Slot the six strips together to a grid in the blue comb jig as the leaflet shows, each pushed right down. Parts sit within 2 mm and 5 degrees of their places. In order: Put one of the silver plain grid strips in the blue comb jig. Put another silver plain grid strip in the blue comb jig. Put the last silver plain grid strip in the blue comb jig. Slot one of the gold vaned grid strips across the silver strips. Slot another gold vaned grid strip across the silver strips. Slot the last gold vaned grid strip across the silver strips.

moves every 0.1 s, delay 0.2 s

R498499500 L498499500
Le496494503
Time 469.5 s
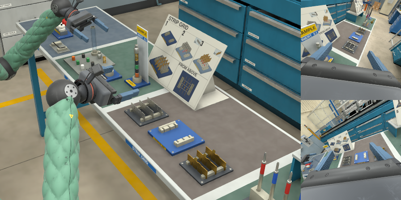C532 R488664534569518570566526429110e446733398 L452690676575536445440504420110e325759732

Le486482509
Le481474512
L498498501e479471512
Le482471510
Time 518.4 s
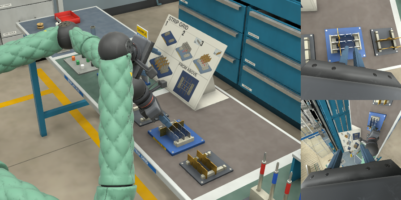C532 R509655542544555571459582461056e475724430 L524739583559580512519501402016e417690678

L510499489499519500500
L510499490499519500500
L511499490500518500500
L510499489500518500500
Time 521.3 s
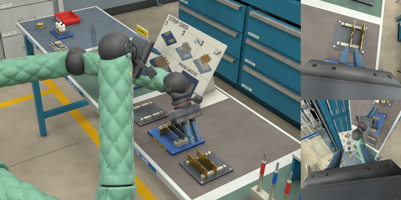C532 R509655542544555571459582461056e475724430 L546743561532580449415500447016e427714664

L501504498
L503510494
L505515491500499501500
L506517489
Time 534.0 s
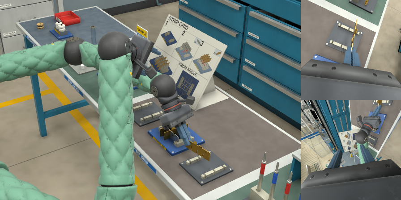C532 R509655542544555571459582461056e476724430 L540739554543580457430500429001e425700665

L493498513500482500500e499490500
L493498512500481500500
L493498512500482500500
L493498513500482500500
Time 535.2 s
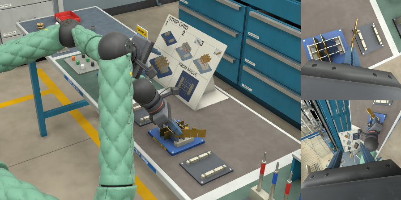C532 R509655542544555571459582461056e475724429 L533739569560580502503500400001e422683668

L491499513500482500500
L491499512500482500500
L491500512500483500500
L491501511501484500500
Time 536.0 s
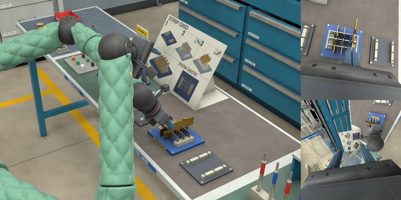C532 R509655542544555571459582461056e475724430 L527740579553579531550500414001e423679663

hold
hold
L498501500
L498504500
L499506501
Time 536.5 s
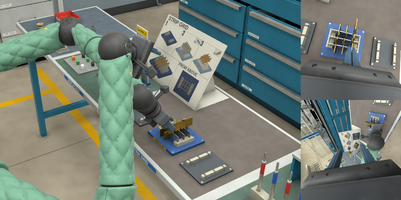C532 R509655542544555571459582461056e475724430 L526741580552580532553500415001e423679663

L499507501
L499509500
L498510500
L498511500e505509494
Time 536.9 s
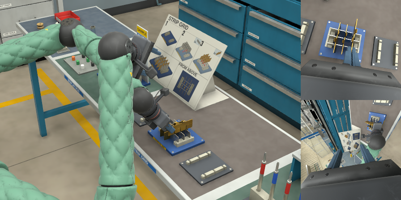C532 R509655542544555571459582461056e475724430 L526744580552580532553500415001e423681663

L498510500
L499508500
L499509500
L499507500
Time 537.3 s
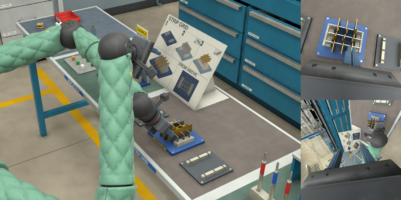C532 R509655542544555571459582461056e475724430 L526749580552580532553500415001e424683663

L498504500
L498501501
hold
hold
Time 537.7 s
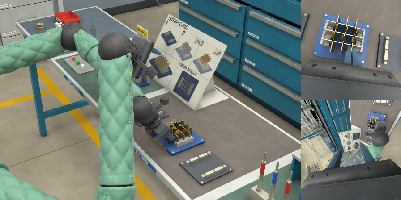C532 R509655542544555571459582461056e475724430 L526753580552579532553500415001e424685663

hold
L499501500500500501517
hold
L499501500500500500500
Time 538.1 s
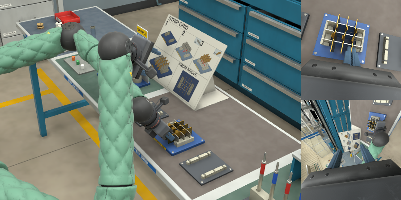C532 R509655542544555571459582461056e475724430 L526753580552579532553500415001e424685663

hold
L496494499
L492489497
L487479495
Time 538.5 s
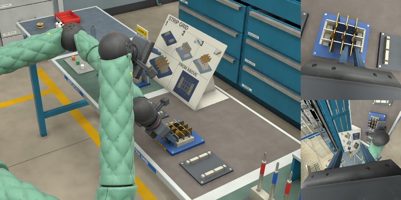C532 R509655542544555571459582461056e475724430 L526753580551580532553500415018e425685663

L480468492
L478459498
L479455510e489478510
L483455521
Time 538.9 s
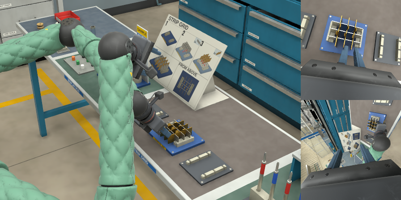C532 R509655542544555571459582461056e475724430 L520743577552580532552500415018e423681664

L484456525
L488466522
L492475516
L495487508
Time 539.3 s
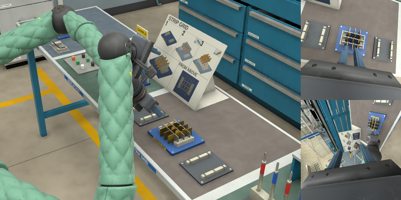C532 R509655542544555571459582461056e475724430 L513725585552580532553500415018e416670672

L497494503
hold
hold
hold
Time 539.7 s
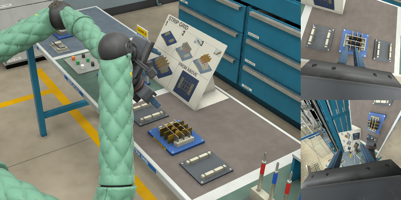C532 R509655542544555571459582461056e475724429 L512721588552580532553500415018e412667675

hold
hold
hold
hold
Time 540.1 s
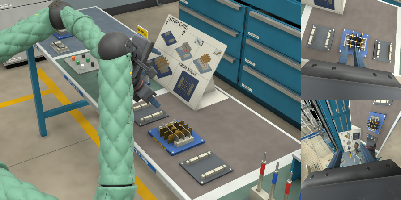C532 R509655542544555571459582461056e475724430 L512721589551580532553500415018e412667675

hold
hold
hold
hold
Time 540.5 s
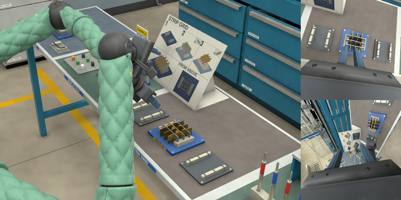C532 R509655542544555571459582461056e475724430 L512721588551580532553500415018e412667675

hold
hold
hold
hold
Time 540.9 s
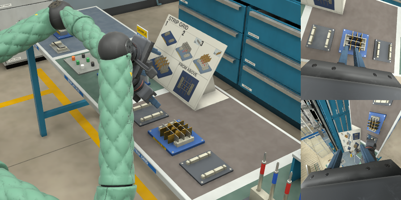C532 R509655542544555571459582461056e475724430 L512721588552580532553500415018e412667675

done
